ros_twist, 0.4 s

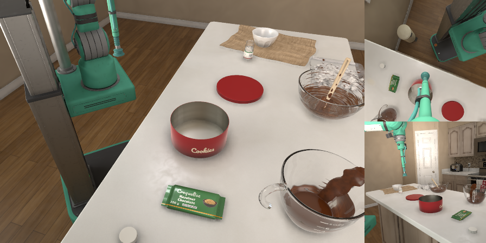R 74 -389 292, -2 -7 -100, 24 97 -7, 40. Camera -86 -1115 663, 34 68 -65, 90 -45 0

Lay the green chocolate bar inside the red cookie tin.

twist: {linear: {x: 0.026, y: -0.152, z: -0.055}, angular: {x: -0.66, y: -0.06, z: 0.02}}
gripper: {position: 0.040}
